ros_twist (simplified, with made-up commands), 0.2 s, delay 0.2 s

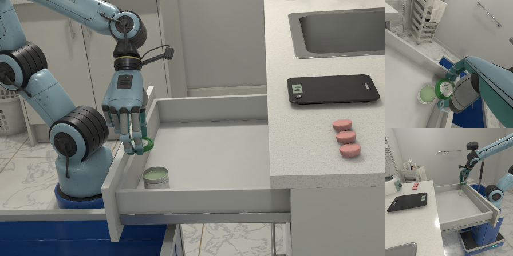R 60 -214 144, -1 0 -100, -100 1 1, 67, tips 18 12 148, 29 97 149, 8 97 149, -12 49 71, -25 48 64. Camera -1082 -517 724, 89 14 -43, 11 -99 -9

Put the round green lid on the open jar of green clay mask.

twist: {linear: {x: 0.014, y: -0.058, z: -0.123}, angular: {x: 0.00, y: 0.00, z: 0.00}}
gripper: {position: 0.052}
thumb: {thumb_x: 0.000, thumb_y: 0.000, thumb_z: 0.000}
index: {index_x: 0.000, index_y: 0.000, index_z: 0.000}
middle: {middle_x: 0.000, middle_y: 0.000, middle_z: 0.000}
ring: {ring_x: 0.000, ring_y: 0.000, ring_z: 0.000}
little: {little_x: 0.000, little_y: 0.000, little_z: 0.000}
